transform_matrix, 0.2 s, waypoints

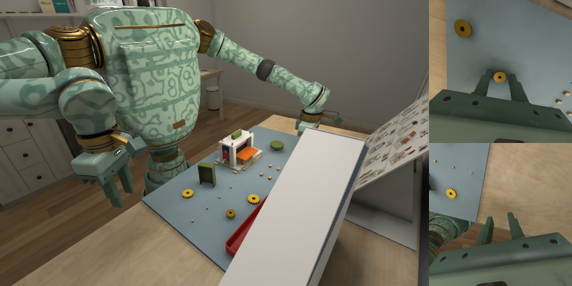R 367 -327 160, 0 0 -100, 50 -87 0, 31. L 530 297 26, 0 1 -100, 8 -100 -1, 38. Base. Camera 739 -423 450, -61 63 -49, 74 67 -7
right matrix: 0.866 0.499 -0.002 0.367 0.499 -0.866 0.002 -0.327 -0.001 -0.003 -1.000 0.160; gripper: 0.031
left matrix: 0.996 0.084 -0.005 0.530 0.084 -0.996 0.011 0.297 -0.004 -0.011 -1.000 0.026; gripper: 0.038
base: 0.000 0.000 0.000

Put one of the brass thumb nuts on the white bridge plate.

left gripper: 0.000
